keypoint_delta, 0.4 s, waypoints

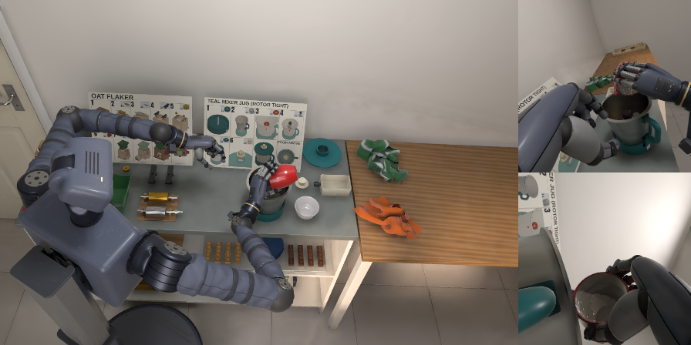R 118 1230 966, 80 18 58, -29 -73 62, 77, tips 15 3 124, 22 94 125, 5 96 125, -12 91 121, -27 91 108. L -95 1187 992, 47 85 -25, -86 37 -35, 20, tips 15 -22 124, 15 -72 125, 6 -43 74, -10 -40 66, -21 -39 60. Base. Camera 1460, 4 78 63, 100 -5 0

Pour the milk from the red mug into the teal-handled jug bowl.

R522471500456548508501561491t501554486i498468498m500484499r501492500l500500500 L499500500501499499501499499t500500500i500500500m500500500r500500500l500500500 B500500500
